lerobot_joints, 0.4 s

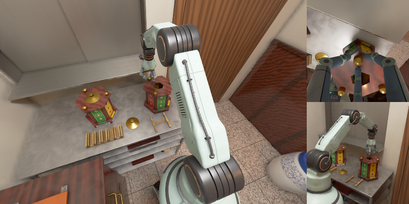R joints 17 42 70 2 63 97, 587 -177 206, 0 0 -100, -41 -91 0, 39, tips 0 -28 147, 24 14 146, -24 14 146. Torso joints 310. Base. Head -34 51. Camera 32 168 756, 52 -35 -78, -56 -83 0
{"j1.pos": 16.7, "j2.pos": 42.4, "j3.pos": 70.2, "j4.pos": 1.6, "j5.pos": 62.5, "j6.pos": 97.0, "grip.pos": 28, "thumb_x.pos": 0.0, "thumb_y.pos": -27.9, "thumb_z.pos": 146.8, "index_x.pos": 24.1, "index_y.pos": 13.9, "index_z.pos": 146.4, "middle_x.pos": -23.5, "middle_y.pos": 14.1, "middle_z.pos": 146.3, "t1.pos": 309.9, "forward.pos": 0.0, "left.pos": 0.0, "turn_left.pos": 0.0, "pan.pos": -34.2, "tilt.pos": 51.5}

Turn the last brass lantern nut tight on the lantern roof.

{"j1.pos": 16.7, "j2.pos": 42.3, "j3.pos": 70.3, "j4.pos": 1.5, "j5.pos": 62.4, "j6.pos": 45.2, "grip.pos": 28, "thumb_x.pos": 0.0, "thumb_y.pos": -27.8, "thumb_z.pos": 146.9, "index_x.pos": 24.2, "index_y.pos": 14.1, "index_z.pos": 146.3, "middle_x.pos": -23.8, "middle_y.pos": 14.1, "middle_z.pos": 146.3, "t1.pos": 309.9, "forward.pos": -0.1, "left.pos": 0.0, "turn_left.pos": 0.0, "pan.pos": -34.0, "tilt.pos": 51.5}
